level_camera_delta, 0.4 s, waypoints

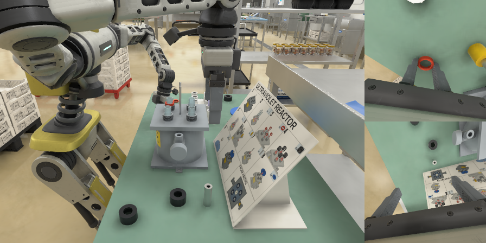R 62 192 452, 0 100 0, 3 0 100, 110. L -112 509 1030, -21 97 -15, 59 0 -81, 32. Base. Camera 523, 0 45 89, 100 -1 0

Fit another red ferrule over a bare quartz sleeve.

R500500500 L500486500500500500468 B500500500
